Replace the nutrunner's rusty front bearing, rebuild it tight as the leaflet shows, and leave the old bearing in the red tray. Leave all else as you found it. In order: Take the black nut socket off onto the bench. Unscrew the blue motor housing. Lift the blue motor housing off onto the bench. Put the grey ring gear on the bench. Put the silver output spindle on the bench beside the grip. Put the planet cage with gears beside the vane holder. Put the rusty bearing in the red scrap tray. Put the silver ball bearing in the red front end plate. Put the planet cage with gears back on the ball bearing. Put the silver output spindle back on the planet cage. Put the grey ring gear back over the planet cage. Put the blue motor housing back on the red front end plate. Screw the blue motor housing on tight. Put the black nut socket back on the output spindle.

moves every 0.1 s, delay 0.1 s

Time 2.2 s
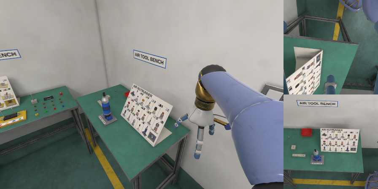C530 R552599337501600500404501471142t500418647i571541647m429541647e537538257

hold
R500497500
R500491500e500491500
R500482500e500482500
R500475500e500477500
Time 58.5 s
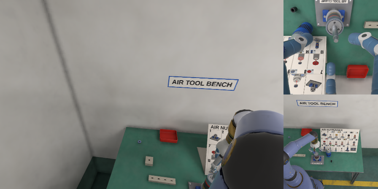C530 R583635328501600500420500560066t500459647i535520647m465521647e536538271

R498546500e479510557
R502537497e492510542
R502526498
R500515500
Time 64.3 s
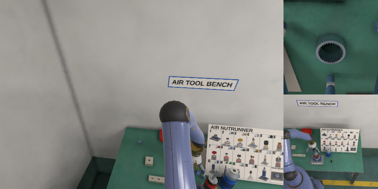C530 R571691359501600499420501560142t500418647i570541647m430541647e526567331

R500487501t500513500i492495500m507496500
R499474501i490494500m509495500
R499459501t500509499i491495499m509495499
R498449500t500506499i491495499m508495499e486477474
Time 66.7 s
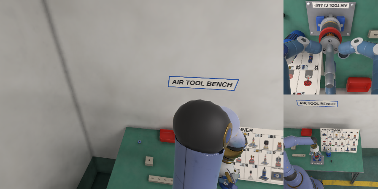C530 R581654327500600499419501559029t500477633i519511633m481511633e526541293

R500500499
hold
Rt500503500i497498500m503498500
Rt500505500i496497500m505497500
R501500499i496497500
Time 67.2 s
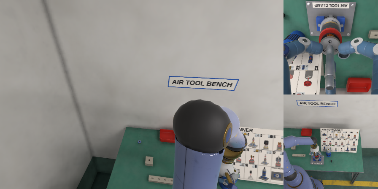C530 R581654327501600499419501559027t500478633i519511633m481511633e526541293

Rt500504500i495497500m505497500
Rt500504500i495498500m505497500
Rt500504500i495498500m505497500
R499500500t500504500i495497500m505497500
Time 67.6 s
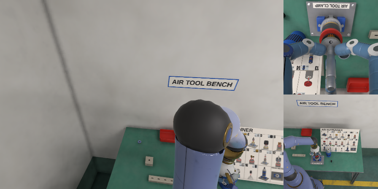C530 R581654327500600499419501559016t500483633i514508633m486508633e527541293

R499500499t500505500i495497500m501500500
R500500499500499500500t500500499i499499499m502499499
Rt500502497i496498496m505497496
R500499501t500504496i493496494m509495493
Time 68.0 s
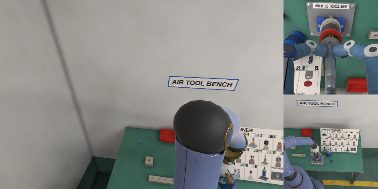C530 R581654327501600499419501559009t500487633i510506634m489506634e527541293

R500494500t500505497i493496495m508496494
R502487498m507496496
R508483492
R518482484e506496486
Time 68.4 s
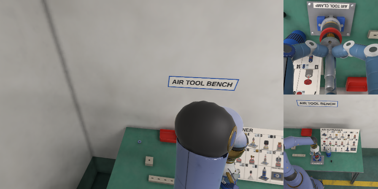C530 R581652326501600499419501558007t500487632i509506632m490505633e527541290

R530487475t500506497i493495495m508495494
R537496470i492495494m509495493
R536514469t500507496i491494494m510494493
R530532472
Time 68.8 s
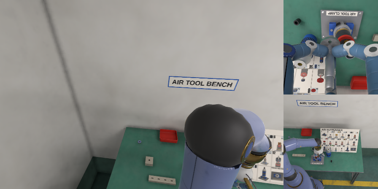C530 R592647317500600500419500558007t500487632i509505632m491505633e531540288

R521547479
R514555484e533522538
R508559490e535524534
R504558494e536525527
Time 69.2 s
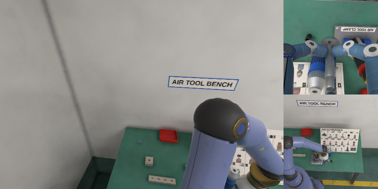C530 R602664308500600499419500558006t500487632i509505633m491505633e542547304

R501552497e537521515
R499545499e537516503
R499533500e531510495
R499521500e522507492
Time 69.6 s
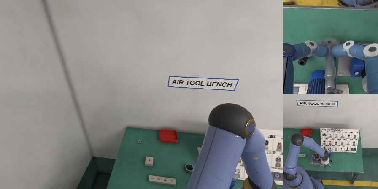C530 R603687306500600499419501558006t500487632i509505633m491506633e558557311

R500512501e513504493
R500506501e508502495
R500502501
hold
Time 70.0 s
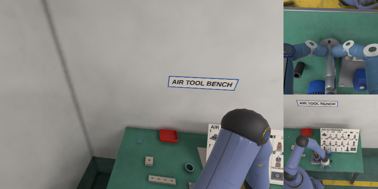C530 R603693307500600499419501558006t500487632i509505633m491506633e564559309

hold
Rt500505497i493497495m507495495
Rt500501499i498499499m502498499
R500500499t500499500i501500500m499500500e503498494
R500498499t500499500i501501500m499501500e502497492
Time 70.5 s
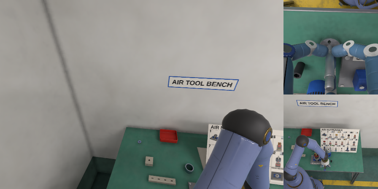C530 R603693306501600499419501558008t500487632i510505633m490506633e565558309

R500488499t500498500i502501500m499501500
R500476500t500498499i502501499m498501499
R500463501t500494500i506504500m493504499
R500455501t500489500i510506500m489506499
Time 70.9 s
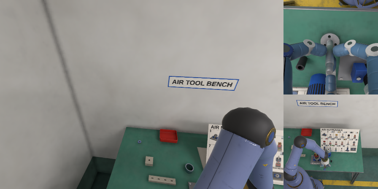C530 R603686306501600499419501558013t500484632i512506633m488507633e562555306

R499450501t500485501i514508500m486508500
R497447502i512507500m489506500
R493447506
R487448511
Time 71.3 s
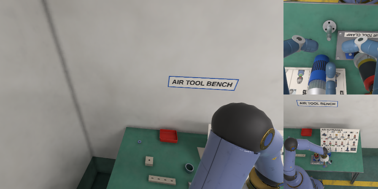C530 R602665307501600500419501558043t500469633i525514633m475515633e548545297

R479457520
R472467528
R466483534
R463498535500501501500
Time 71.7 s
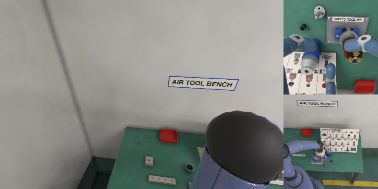C530 R593649316501600499419502558047t500468633i528516633m473516633e537539282

R469514529
R479525521
R489527511
R496524503
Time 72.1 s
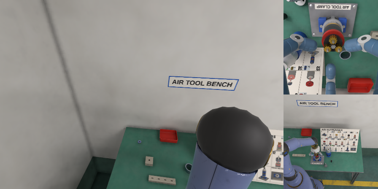C530 R582655327501600499419501559047t500468633i528516633m473516633e535540285

R499517499
R500510500
R500505500
R500501500
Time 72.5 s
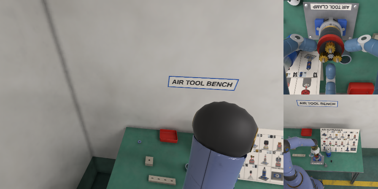C530 R581662327500600499419501559047t500468633i528516633m473516633e536541292

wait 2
R500500500t500502500i498499500m503499500
R500501500t500504500i496498500m504498500
R500502499i496498500e498501505
R501504499t500503499i497498500
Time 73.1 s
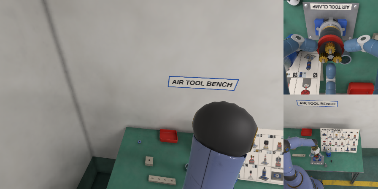C530 R581662327500600499419501559044t500470633i526515633m475515633e536541292

R501505500t500503499i498499499m502499499
R501505500t500502500i499499500m501499500
Rt500501500
hold
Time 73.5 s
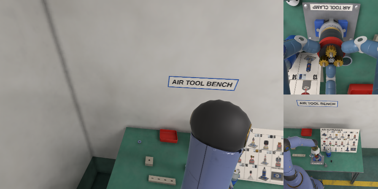C530 R581664327500600499419501559038t500473632i523513632m477514632e535542295

hold
Rt500504500i496498500m499500500
hold
Rt500501500i500500501
Rt500501499i497498499m505497499
Rt500504497i493496496m509495496
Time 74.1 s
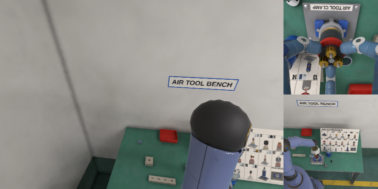C530 R582664327500600499419501559034t500476632i521512632m476514632e536542295

R500500501500499500500t500507496i490494494m512493494
hold
hold
R499498500i490496495
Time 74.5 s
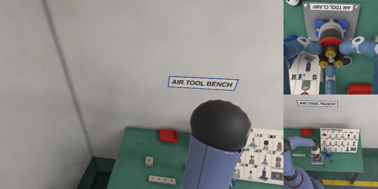C530 R582664327500600499419501558032t500477631i521511631m478512632e536542295

R500495500
R500493499
R501493499
R500493500
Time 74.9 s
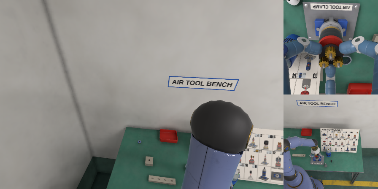C530 R581662327500600499419501558032t500477631i521511631m478512632e535542293

R500492501
R497488502500498500500
R491484503500496500500
R477484507500493500500
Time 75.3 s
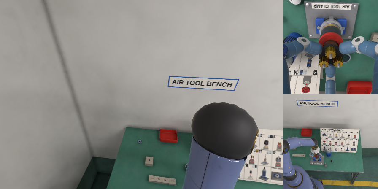C530 R581659327500600500418501558032t500477631i521511631m478512632e534541290

R464487513500491500500
R455493518499490500500
R451498521500490501500
R450506521500490501500
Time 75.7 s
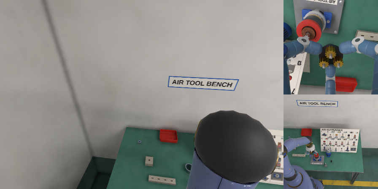C530 R568654332501600499412501548032t500477631i521511631m478512632e532539281

R452515519500490501500
R459529516500489501500
R468540512500489501500
R479546508501490501500t500505498i489497494
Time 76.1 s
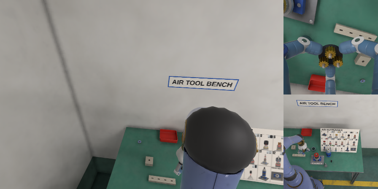C530 R549660340501600499406501534031t500478631i521510631m478512632e528540287

R488545504501490501500t500505498i492496496m509496496
R495538501501490500500
R499531500501490500500
R501517499
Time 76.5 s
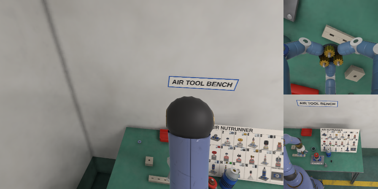C530 R542678342501600499402501520027t500479631i519510631m481511631e524546304

hold
R501500500
hold
R501502500
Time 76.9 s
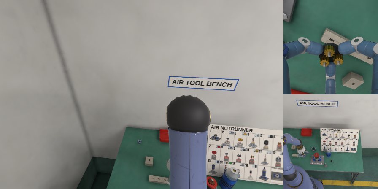C530 R542682342501600500401501515029t500478632i520510632m480511632e526548308

R501513499
R502524499
R503526500500499500500t500508496i489494494m510493494
R502519500
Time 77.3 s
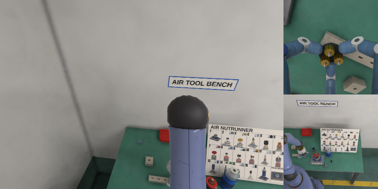C530 R543688342501600500401501515030t500477632i520510632m479512632e528550313

R501512499
R500506500
R500502500
hold
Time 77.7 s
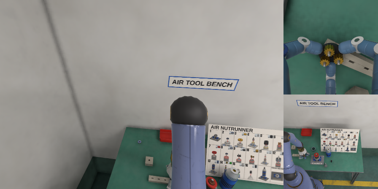C530 R543694342501600500401501514030t500477632i521510632m479512632e531554318

hold
Rt500504498i494497497m505496498
Rt500499500i499500500m501500500
Ri501500500m499500500
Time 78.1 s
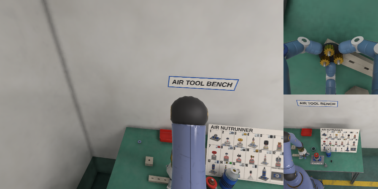C530 R543694342501600500401501514031t500477632i521510632m479512632e531554318

R500498500t500499500i501501500m499501500
R500490500t500498500i502501500m498501500
R500478500t500497500i502502500m498502500
R500465499t500495500i504503500m497502500
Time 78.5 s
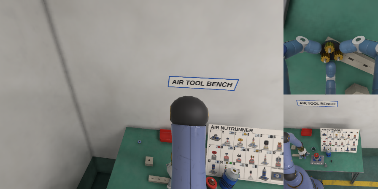C530 R543691342501600500401501514035t500475632i523511632m477513632e530553316

R502455498i503503500m497502500
R506449497
R510447496
R514449495
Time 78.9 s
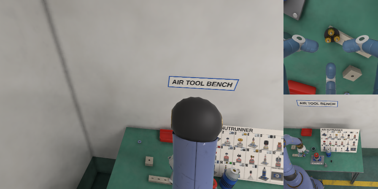C530 R545672341501600501401501514043t500470632i526514632m474515632e527544300

R518453493i500501500
R527462488
R536471484
R543483483
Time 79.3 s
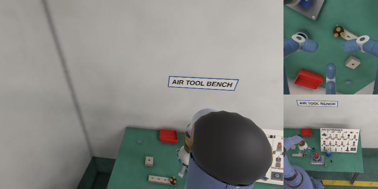C530 R554654337501600501401500514044t500470632i526515632m474515632e530538281

R546493484
R547500484
R544504484
R534509487
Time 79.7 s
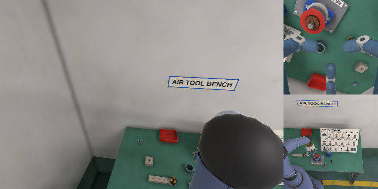C530 R573651330500600500401500514044t500470632i526515632m474515632e533538279

R522512492
R511509496
hold
hold
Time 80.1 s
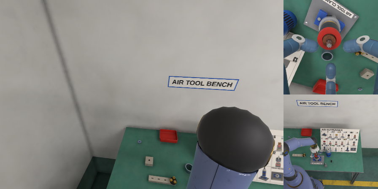C530 R581655327500600500401500514044t500470632i526515632m474515632e535540285

R500500500
R501501500t500504500i498499500m502499500
R502504500t500505500i496497500m504498500
R502507500t500502500i498499500m502499500e499503511
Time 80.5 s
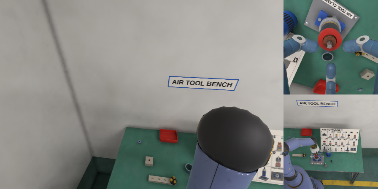C530 R581655327501600500401501514041t500472632i525515632m475515632e535540285

R501510501t500502499i497498499m503498499
R500512501t500501500i499499500m501499500
R500513500t500501499i497498499m503498499
R500512499t500504498i493496497m507496497
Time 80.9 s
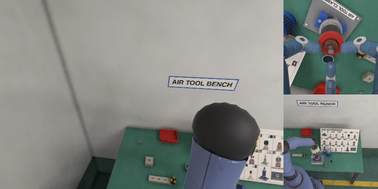C530 R581660327501600500401501514035t500475632i522513632m478513632e535541290

R500510500t500500501i499500500m501500500
R500507500i502501501m498501501
R500504500m497502502
hold
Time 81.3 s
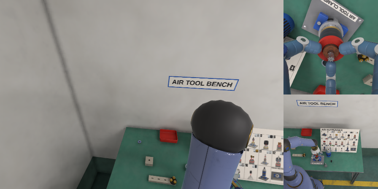C530 R581664327501600500401501514032t500475633i520512632m479512632e536542294

hold
R500501499t500506500i496498500m504498500
hold
R500502499
R501502500t500503501i496498501m504498501
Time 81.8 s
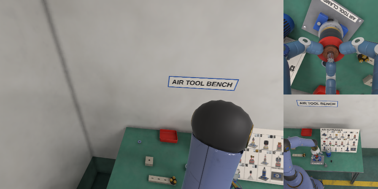C530 R581664327501600500401501514027t500480632i519511632m481511632e536542294

Rt500498500i500500501m499500500
R500502500500499500500t500506496i490494494m510494494
R500502500t500504497i493496495m507495495
R500500500t500503499i495497498m505497498
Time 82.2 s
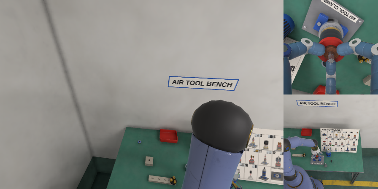C530 R582664327501600500401501513020t500482631i516509631m484509631e536542294

R500495500t500504498i494497497m506496497
R500489499m507496496
R500486499t500505497i493496495m508496495
R500485501m509495495
